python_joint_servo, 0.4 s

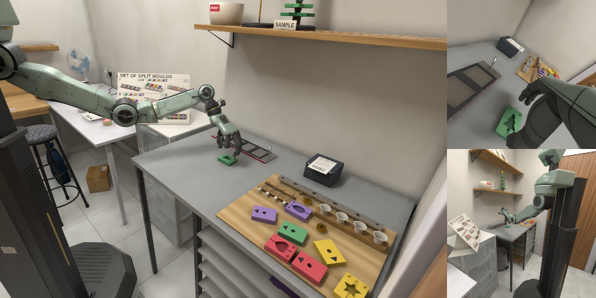R joints 72 54 52 -33 -86 58, 213 -761 68, -1 -1 -100, -70 -72 2, 79, tips 20 7 149, 31 105 150, 9 105 149, -14 48 80. Torso joints 594. Base. Camera -752 -717 594, 88 -2 -48, 0 -100 3
arm.servo_j([1.265, 0.935, 0.916, -0.574, -1.507, 1.013])
arm.gripper.move(0.079)
arm.move_thumb(0.020, 0.007, 0.149)
arm.move_index(0.031, 0.105, 0.150)
arm.move_middle(0.009, 0.105, 0.149)
arm.move_ring(-0.014, 0.048, 0.080)
torso.move(0.594)
base.move(0.000, 0.000, 0.000)

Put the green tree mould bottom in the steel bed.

arm.servo_j([1.263, 0.938, 0.900, -0.578, -1.502, 1.028])
